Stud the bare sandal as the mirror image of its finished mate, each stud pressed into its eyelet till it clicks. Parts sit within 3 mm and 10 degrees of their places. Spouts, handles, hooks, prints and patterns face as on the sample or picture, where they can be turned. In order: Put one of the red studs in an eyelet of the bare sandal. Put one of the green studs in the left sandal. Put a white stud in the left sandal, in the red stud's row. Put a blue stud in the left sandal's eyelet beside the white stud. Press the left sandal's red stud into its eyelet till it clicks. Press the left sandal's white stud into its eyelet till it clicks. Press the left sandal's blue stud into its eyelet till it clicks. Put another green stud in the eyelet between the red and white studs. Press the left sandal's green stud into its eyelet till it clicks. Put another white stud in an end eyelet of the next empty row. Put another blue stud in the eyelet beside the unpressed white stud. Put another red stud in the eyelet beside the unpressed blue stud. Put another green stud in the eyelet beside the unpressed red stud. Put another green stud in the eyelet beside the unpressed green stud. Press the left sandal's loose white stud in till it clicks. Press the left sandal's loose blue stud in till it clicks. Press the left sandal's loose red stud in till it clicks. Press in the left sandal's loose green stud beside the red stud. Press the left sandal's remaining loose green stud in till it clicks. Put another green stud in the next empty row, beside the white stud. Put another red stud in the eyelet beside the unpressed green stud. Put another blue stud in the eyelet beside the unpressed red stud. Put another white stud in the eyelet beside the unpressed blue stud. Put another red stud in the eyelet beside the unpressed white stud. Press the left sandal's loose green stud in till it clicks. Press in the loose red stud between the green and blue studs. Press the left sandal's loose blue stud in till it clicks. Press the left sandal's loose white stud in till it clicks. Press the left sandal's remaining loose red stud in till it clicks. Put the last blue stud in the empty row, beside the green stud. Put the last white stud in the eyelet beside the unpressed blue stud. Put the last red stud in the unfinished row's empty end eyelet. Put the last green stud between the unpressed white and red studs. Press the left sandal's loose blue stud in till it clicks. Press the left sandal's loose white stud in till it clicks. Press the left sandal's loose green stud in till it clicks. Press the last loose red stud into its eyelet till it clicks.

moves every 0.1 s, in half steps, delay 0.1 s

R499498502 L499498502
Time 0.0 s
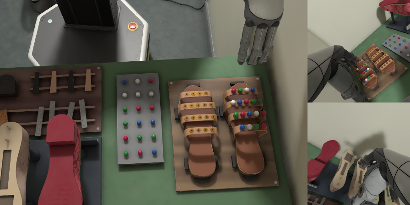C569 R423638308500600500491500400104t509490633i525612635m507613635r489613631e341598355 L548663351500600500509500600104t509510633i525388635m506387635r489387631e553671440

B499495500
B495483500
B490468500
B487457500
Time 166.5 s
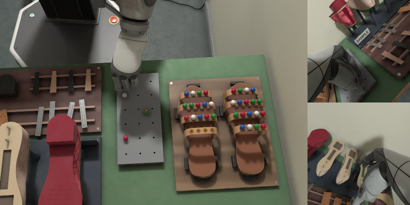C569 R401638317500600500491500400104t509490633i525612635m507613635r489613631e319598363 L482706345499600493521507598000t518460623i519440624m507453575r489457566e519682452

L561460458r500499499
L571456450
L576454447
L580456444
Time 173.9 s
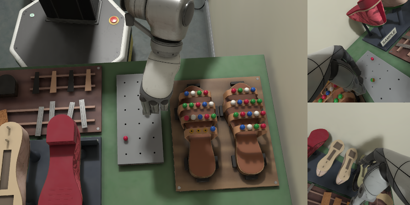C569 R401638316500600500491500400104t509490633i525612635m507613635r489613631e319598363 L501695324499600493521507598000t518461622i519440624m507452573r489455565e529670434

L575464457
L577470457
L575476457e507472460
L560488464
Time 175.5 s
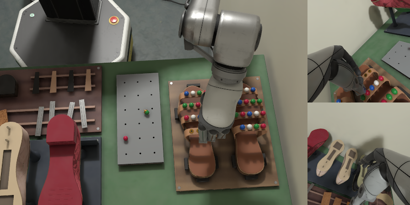C569 R401638316500600500491500400104t509490633i525612635m507613635r489613631e319598363 L528691308499600493521507598000t518461622i519440624m507452573r489455565e534659422

hold
hold
hold
Lt500498499i500502499
L499498502t500501500i500501500
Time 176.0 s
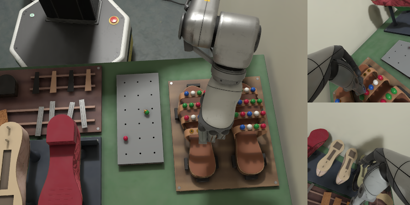C569 R401638316500600500491500400104t509490633i525612635m507613635r489613631e319598363 L528692308499600493521507598000t518461622i519440624m507452573r489455565e534659422

Li500499500
hold
Lt500502500i500498500
Lt500501500
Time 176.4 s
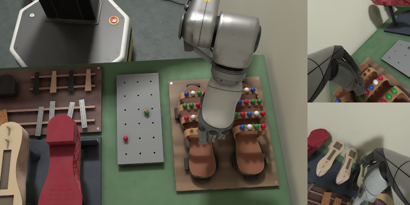C569 R401638316500600500491500400104t509490633i525612635m507613635r489613631e319598363 L528692308499600493521507598000t518462622i519439624m507452573r489455565e534660422

L499494502t499503500i499496500
L499486502t499504500i499493500m500500502r500500502
L488482501i499494500m500501503r500501504
L471488502t500502500i500497500m500501504r500501505
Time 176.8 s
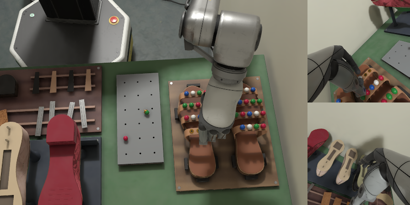C569 R401638316500600500491500400104t509490633i525612635m507613635r489613631e319598363 L528691308499600493521507598006t517465622i518434624m507452574r489456566e534659422

L452496501m499501504r500501504
L436504502
L421510502m499500502
L413516502m500499502r500500501
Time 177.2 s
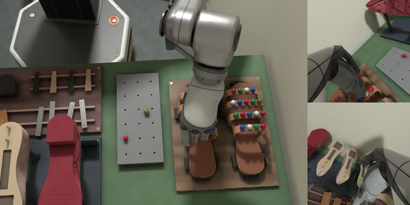C569 R401638316500600500491500400104t509490633i525612635m507613635r489613631e319598363 L517691308499600493521507598007t517466622i518432624m507454579r489457571e532661421

L409520501
L409524501
L411528501
L415534502
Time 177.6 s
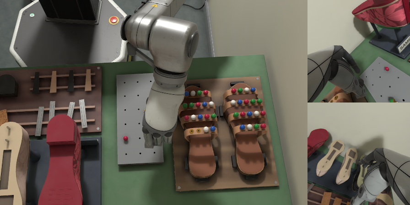C569 R401638316500600500491500400104t509490633i525612635m507613635r489613631e319598363 L498696308499600493520507598008t517466622i518432624m507453580r489457571e525669419

L428536502
L446534501
L467526501
L484514503
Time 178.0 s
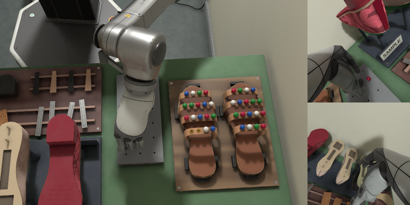C569 R401638316500600500491500400104t509490633i525612635m507613635r489613631e319598363 L485704308499600493521507598008t517466622i518432624m507453580r489457571e517676417

hold
hold
hold
L493510504
L488522503t500498500i500503499
